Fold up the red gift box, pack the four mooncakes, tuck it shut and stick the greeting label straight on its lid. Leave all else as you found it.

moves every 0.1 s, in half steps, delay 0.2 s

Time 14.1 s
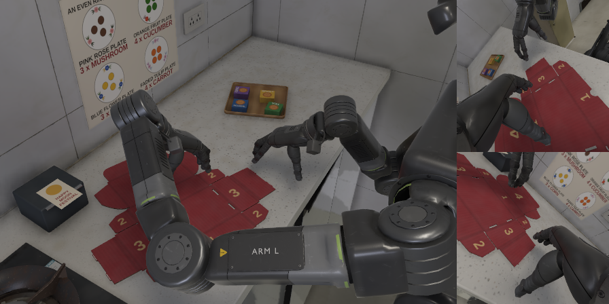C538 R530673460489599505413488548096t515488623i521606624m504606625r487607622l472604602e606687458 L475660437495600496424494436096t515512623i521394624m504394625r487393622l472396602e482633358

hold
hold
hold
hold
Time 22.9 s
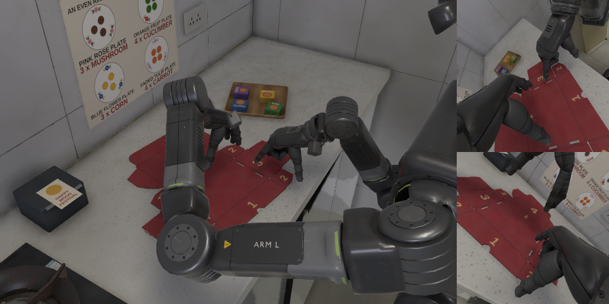C538 R530673460489599506413488547067t515491624i515602625m506543575r490540566l478539560e606688456 L496657454499600498443498418096t515509624i521398625m504397626r487397622l472398603e485637366

Rt500510494i500489490 L496536508500504500500t500498500i499500500m499500500r500505500l500505502
Rt500511487i501488483 L498534508500504500500t500490500i500504500m500503499r500505500l500507503
Rt501512488i500495495 L498534508500504500500t500497500i500502500m500502500
Rt500511498i500492499m500500498r500501498l501500498 L496536508t500496500m500505500r500503500
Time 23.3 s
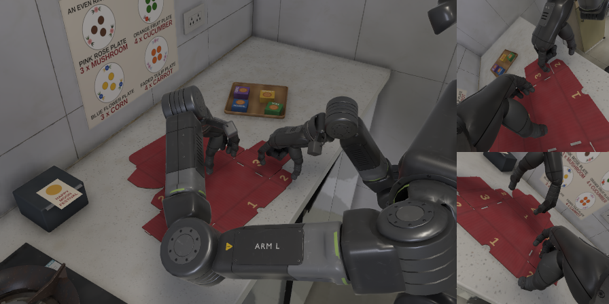C538 R530673460489599506413488547042t515507621i516584618m506543575r490540566l478539560e606688456 L495664456499600498440498420075t515498624i521408626m504406626r487410621l472406607e487640367

Rt500501496i500499496m500500499r500501500l501500500 L496534508502504500500i500503500m500505500
Rt500502496i500498498 L498534508t500491500i500504500m500502500
Rt500509494i501493498m500500498r500500498l500500498 L498534508500504500500t501479498i500510500m500504500
Rt500499496i500502498m500500501r500499500l500500501 L496534508t500499500i500501500m500501500
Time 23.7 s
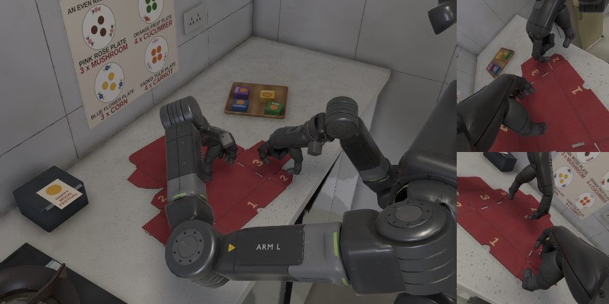C538 R530673460489599506413488547027t516517614i516576612m506543573r490541565l479539559e606688456 L494671457499600499439498421066t515493625i521412626m504411625r487413621l472411609e488642368

Rt499501501i500498498m500500499r500500499l500500499 L496534508500504502500t500509500i500497500m500501500
Rt500496498i499503497m500500502r500500502l500500501 L498534508
Rt500497499i500503499r500500501 L500532506500502500500
L500526502
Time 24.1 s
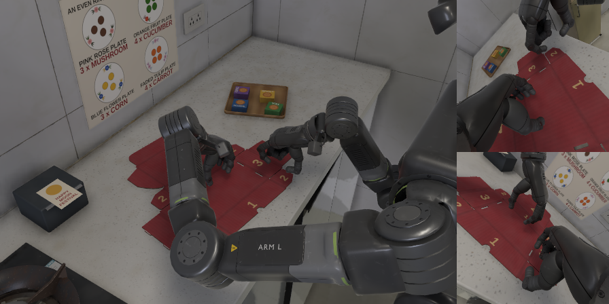C538 R530673460489599506413488547025t515519609i516575609m506543573r490540565l479539559e606688456 L492680459499600498436498423060t515489625i521415626m504414625r487413621l472411609e490645370

L500524498
L502524498
L502520498
hold
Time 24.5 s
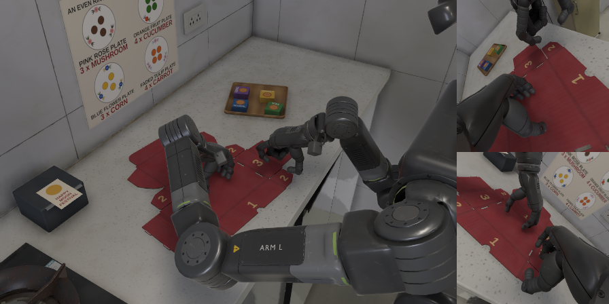C538 R530673460489599506413488547030t516516607i516578608m506543575r490540566l479539559e606688456 L492686460499600498436498423064t515492624i521414626m504414625r487413621l472411609e492648370

hold
hold
hold
hold
hold
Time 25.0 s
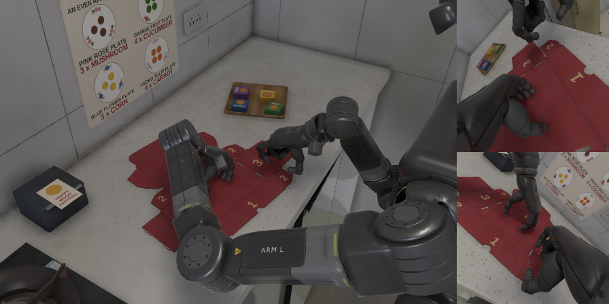C538 R530673460489599506413488547030t516516607i516578608m506543575r490540566l479539559e606688456 L492687460500600499436499423063t515493624i521414626m504414625r487413621l472411609e492648370

Lm500499501
R500498502
L500506498498500502500i500499499m499498501
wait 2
R493518488498504498500e503498514 L500518498
R483538475498508496500e506494528 L500526498i500500501
R478550471496508494500e507494524 L500528498m500497501
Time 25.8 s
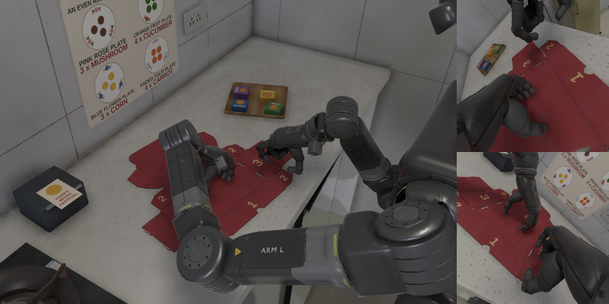C538 R530673460489599506413488548030t516516607i516578608m506543575r490540566l479539559e606687457 L492687460500600500436500423063t515493624i521413625m504415625r487413621l472411609e492649370

R477550475496508496500e502500500 Lt500499500m500496501
R477550475496508496500e499506482 Lm500495501
R477548475496508496500
R485528485 L498528496t499498500
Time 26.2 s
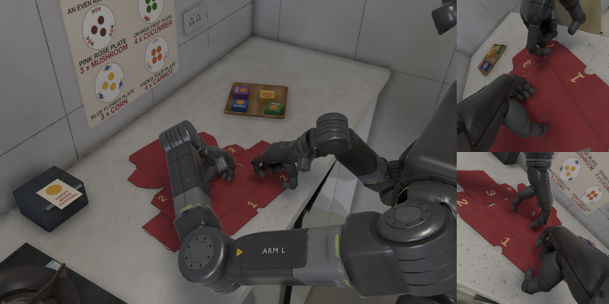C538 R526684453493600504416492553030t516516607i516578608m506543575r490540566l479539559e607687458 L493687460500600501436500423064t515494624i521414625m504416625r487413621l472411609e492649370

R494510496498502498500 Lm499494502
hold
Lt499498501
Lm499494502
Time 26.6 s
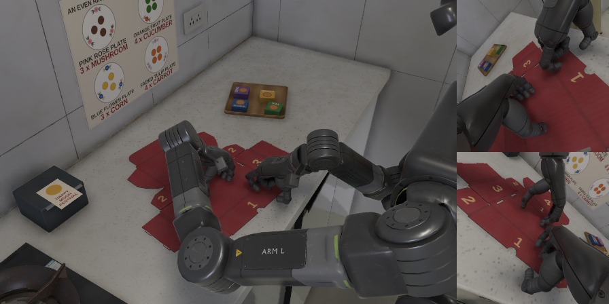C538 R524689450496600503417495556030t516516607i516578608m506543575r490540566l479539559e607688456 L492687460500600501436501423064t515493624i521413625m504415625r487413621l472411609e492649370

hold
R498500504 Li500501500m499493501
R496502506
hold
R496500504 Lm499492502
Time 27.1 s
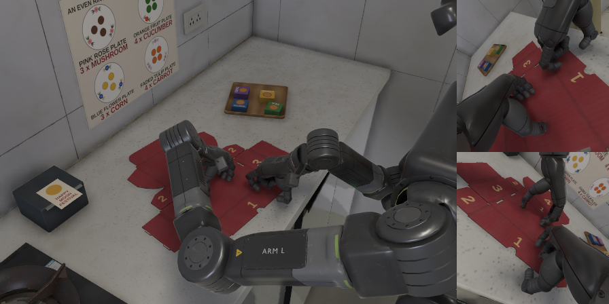C538 R524688450496600503417495556030t516516607i516578608m506543575r490540566l479539559e607688456 L493687460499600501436500423063t515493625i521413625m504415625r487413621l472411609e492649370

hold
Lt499498500
hold
R496508506 Lm499491502
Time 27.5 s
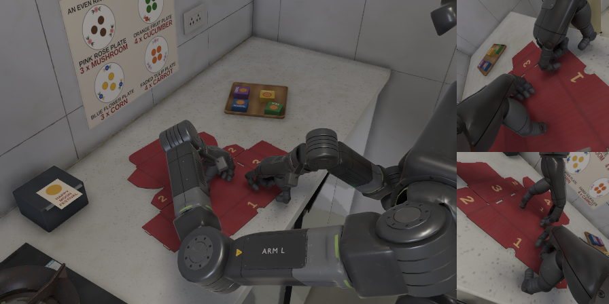C538 R524689451496600503417495556030t516516607i516578608m506543575r490540566l479539559e606688456 L493687460499600500436500423063t515493625i521413625m504415625r487413621l472411609e492649370

R491522512502500502500
R487528515 Lt499498500
R483516515e505496518 Lt499499499
R485502513504500506500e502492530
R491496510513500519500e524496533 Lm500490502
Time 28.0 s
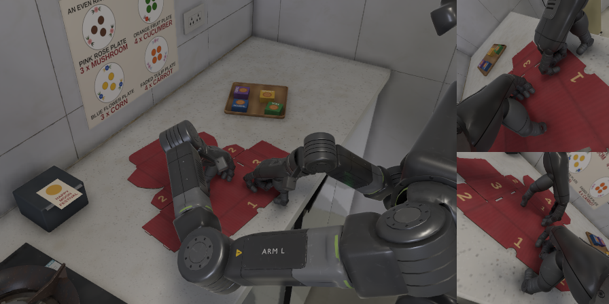C538 R522692452495600504417493556030t516516607i516578608m506543575r490540566l479539559e608688457 L493687460499600501436500423063t515493625i521413625m504415625r487413621l472411609e492649370

R496490508516500527500e537502522 Li500502501
R498490506515500525500t500502499e535502512 Lt499498500
R498488504513500521500e530504498
R496488504513500519500t500503498e527506490
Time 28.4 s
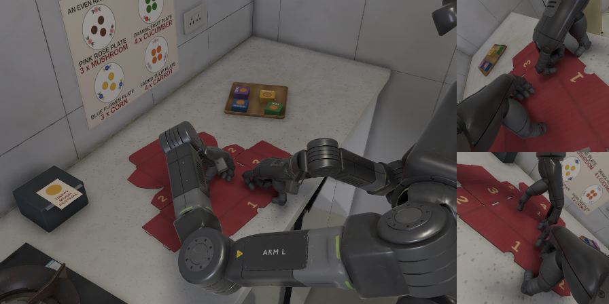C538 R521690453482598512419479554033t516513608i516578608m506543575r490540566l479539559e613687462 L492687460500600501436501423064t515493624i521413626m504414625r487413621l472411609e492649370

R496486504513500519500t500504498e525506491 Lt499498501i500503500
R496484504513500519500t500504498
R496480506511500519500 Lt500499501
R496480506511500519500t499505498 Li500503499m500490501
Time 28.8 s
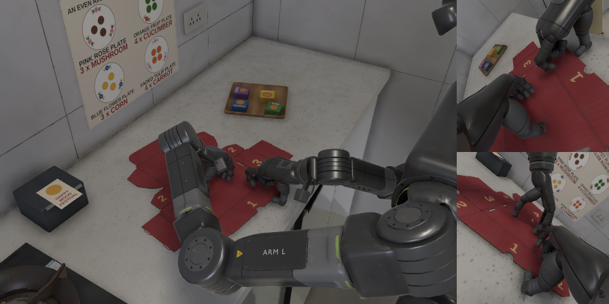C538 R521688453472594519422466552032t516513608i516578608m506543575r490540566l479539559e617688461 L492687460500600502436501423064t514493624i521413626m504414625r487413621l472411609e492649370

R492478508511500517500
R485470513509502515500t499505497
R481464519505500510500
R483470523502500504500t500499500
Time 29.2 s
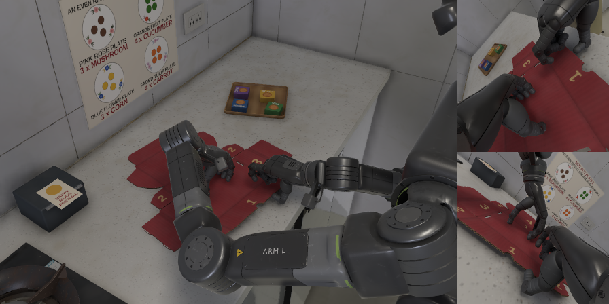C538 R520684454460587528427451548029t516516607i516578608m506543575r490540566l479539559e621688461 L492687460499600501436500423063t514492625i521415625m503413625r487413621l472411609e492649370

R486478529t501497501 Li500500501
R490484535 Lm501492502
R494490540t500498501 Lt500501500i500499501
R494492542
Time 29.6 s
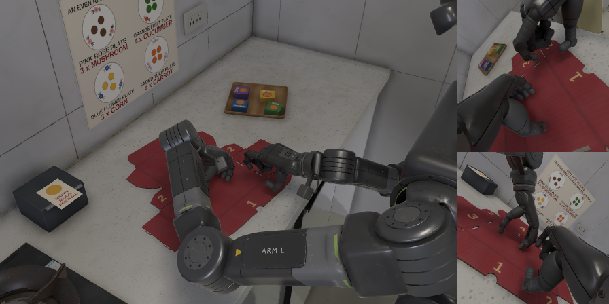C538 R517678458457585529429448548028t516518606i516578608m506543575r490540566l479539559e618688463 L492687460499600501436500423063t515492625i521415625m503412625r487413621l472411609e492649370

R490496539498500498500e498488530 Lt501501500m501493502
R486500537498500496500
R482504533496500494500 Lt501502500i500498500m501494502
R478508527492500492500
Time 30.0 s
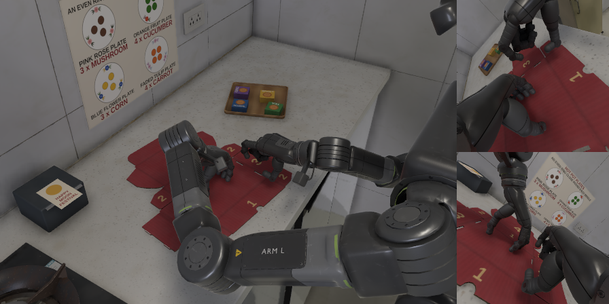C538 R515677467458586528429449548030t516516607i516578608m506543575r490540566l479539559e617685470 L492687460499600501436501423063t515492625i521415626m504412625r487413621l472411609e492649370

R477512523491500489500
R477516521491500487500 Li500497500
R477520519493500488500 Li500496499m501494501
R479524517493500488500 Lm501495501
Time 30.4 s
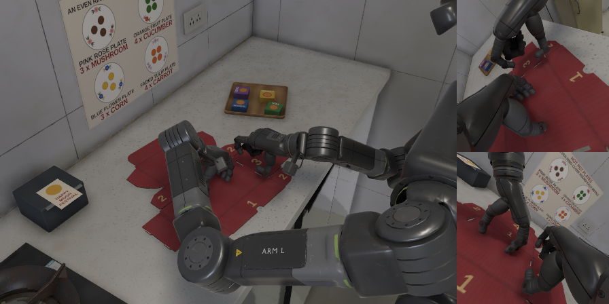C538 R511679472464590524425456550030t516516607i516578608m506543575r490540566l479539559e613683472 L492687461499600501436501423063t515492624i521416626m504412626r487413621l472411609e492649370

R485522515493500490500 Lt501502499
R494510508496500494500 Lt501502500i500501500
R506494496 Lm501495502
R527476480500498500500 Li500502501
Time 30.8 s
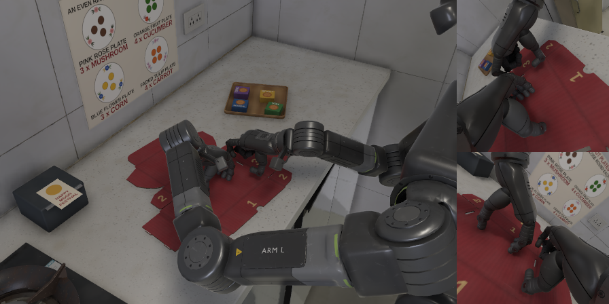C538 R508684475471594519422465552030t516516607i516578608m506543575r490540566l479539559e609682473 L492687461499600501436500423065t515493624i521412625m504413625r487413621l472411609e492649370

R546472471502492502500
R556486471504482506500e563500520 Lt500501500
R553502477505472510500 Li500502500m501495502
R551512481505468512500 Li500503500
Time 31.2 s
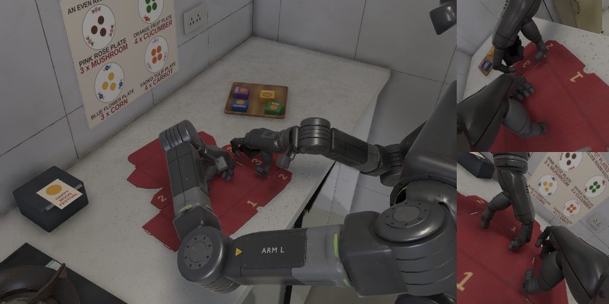C538 R514679471469593519421464549030t516516607i516578608m506543575r490540566l479539559e615682474 L492687461499600501436500423065t515493624i521412625m504413625r487413621l472411609e492649370

R541510484503472510500
R521506491502484506500 Lm500495502
Li500503500
hold
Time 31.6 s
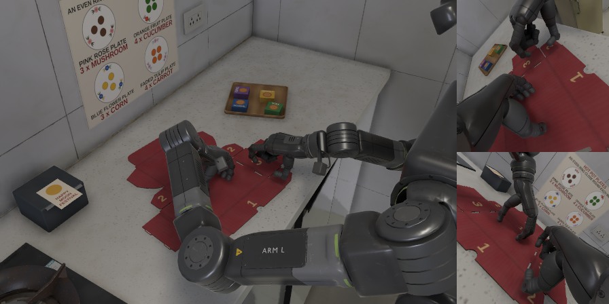C538 R524681467459590515416456531030t516516607i516578608m506543575r490540566l479539559e632680479 L492687461499600501436501423065t515493624i521413625m504414625r487413621l472411609e492649370

Lt500500501
hold
hold
R498500500
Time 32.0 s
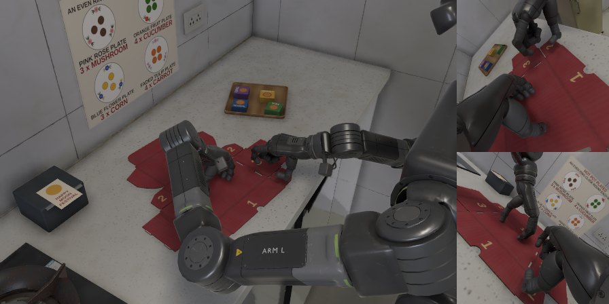C538 R524681466458590515416456530030t516516607i516578608m506543575r490540566l479539559e632680479 L492687461499600501436500423064t515493625i521414625m504414625r487413621l472411609e492649370

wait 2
Re499508486 Lt500499500m500499501
Re500526458 Lt500494500i500504500m500502500
Re500536432 Lt500493500
Re497538416
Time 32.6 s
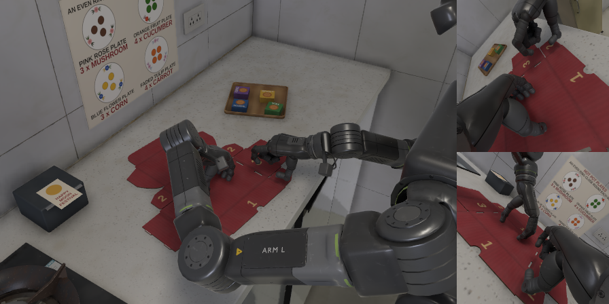C538 R524681466458590515416456530030t516516607i516578608m506543575r490540566l479539559e632682476 L492687461499600501436500423064t515493625i521414625m504414625r487413621l472411609e492649370

Re495534412 Lt501494500i500503500
Re491530409 Lt500495500
Re487524409 Lt501496500i500502501
Re486516427 Lt500497500i500501501m500501501
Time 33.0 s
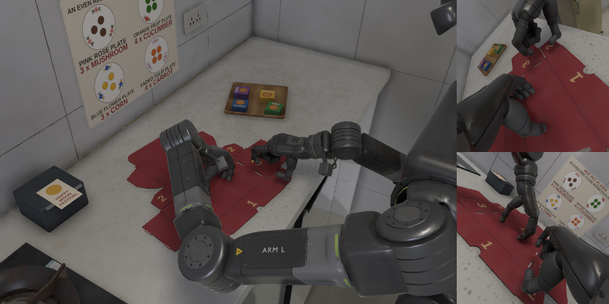C538 R524681466458590515416456530030t516516607i516578608m506543575r490540566l479539559e631689458 L493687461499600501436500423064t515493625i521414625m504414625r487413621l472411609e492649370

Lt500498500
hold
Lt501499500
hold
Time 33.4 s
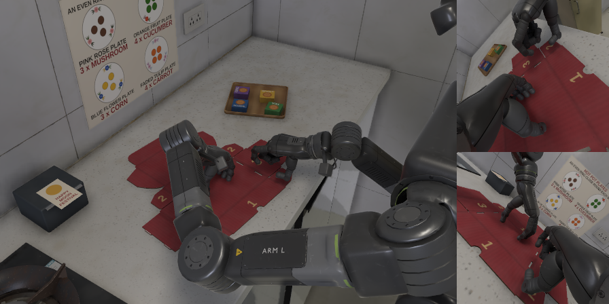C538 R524681466458590515416456530030t516516607i516578608m506543575r490540566l479539559e630691449 L493687461500600501436500423064t514493624i521414625m503413625r487413621l472411609e492649370

hold
R495508488495506490500e478500499 Lm501500500
R492516473489514479500e456500499 Lt501499500
R490518465488516473500e444500503
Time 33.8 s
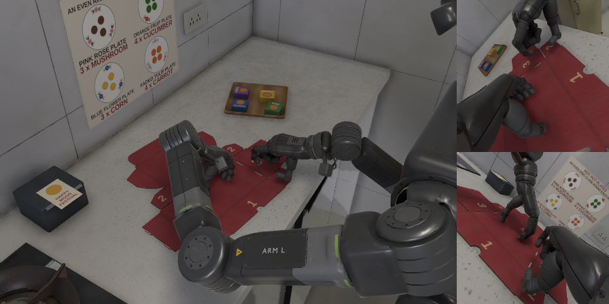C538 R524682466461591515415458532030t516516607i516578608m506543575r490540566l479539559e628691449 L493687461500600501436501423064t514493624i521414626m503414625r487413621l472411609e492649370

R492518467488516473500e444498507 Li501500500
R494518468487516475500e443494509
R494518468487516475500e443492509
R494518468488516473500e443490509
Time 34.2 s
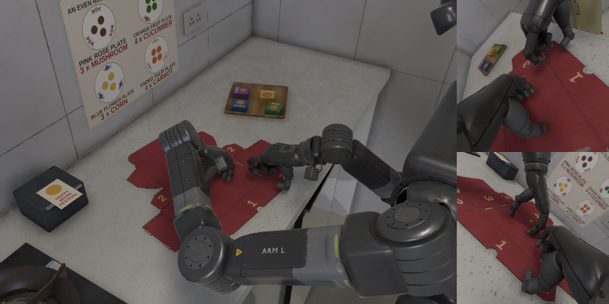C538 R523686458479597509414477545030t516516607i516578608m506543575r490540566l479539559e617691450 L492687461500600501436500423064t515493624i521414625m504413625r487413621l472411609e492649370

R494516470487514475500e448488507
R495510480491510483500e466492504
Re486498501
hold
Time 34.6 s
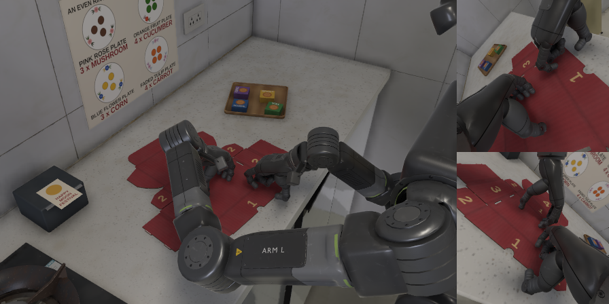C538 R523689452495600503417494555030t516516607i516578608m506543575r490540566l479539559e607689451 L492687461500600501436500423064t515493624i521414625m504413625r487413621l472411609e492649370

hold
hold
R496516506
R491530510e515500517
R489526511e508496529
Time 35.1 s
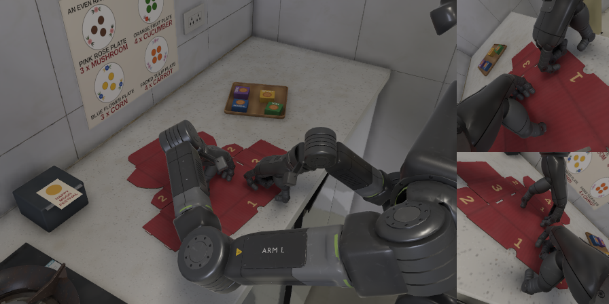C538 R523689452496600503417495555030t516516607i516578608m506543575r490540566l479539559e607689451 L492687461500600501436500423064t515493624i521414625m504413625r487413621l472411609e492649370

R489510511e498494530
R487510511e496494526
R489508511502500502500i499501500e500494526
R493504510509500513500e520494533
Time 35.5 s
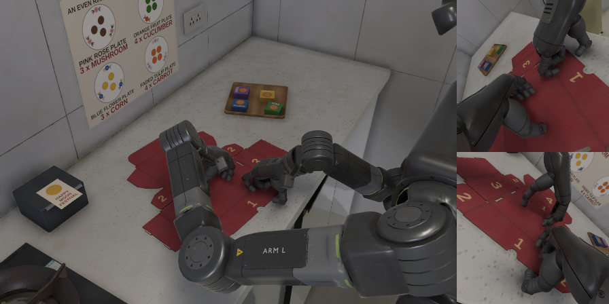C538 R521692453496600502417495555030t515516607i516578607m506543575r490540566l479539559e607688456 L493687461500600501436500423064t514493624i521414625m504413625r487413621l472411609e492649370

R496500508517500525500e540496538
R498496506522500531500t500502499e548498531
R498490504522500533500
R498482504522500535500
